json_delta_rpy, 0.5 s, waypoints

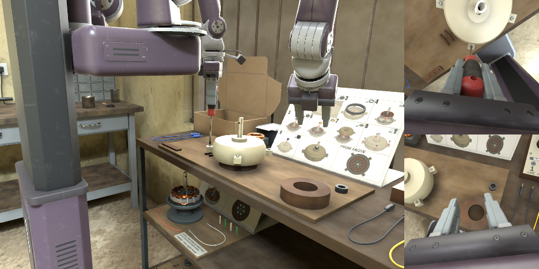R 388 -293 221, 58 28 -76, 45 -89 2, 46. L 357 61 227, -1 0 -100, -72 -70 1, 31. Base. Camera -242 -705 352, 57 78 -24, 81 -59 1

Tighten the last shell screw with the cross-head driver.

{"right": {"position": {"x": -0.1, "y": 0.0, "z": -0.2}}, "left": {"position": {"x": -3.4, "y": 0.0, "z": -3.7}, "rotation": {"roll": -0.4, "pitch": 0.0, "yaw": -55.7}, "grip": 0.24}, "base": {"forward": 0.1, "left": 0.1, "turn_left": 0.0}}
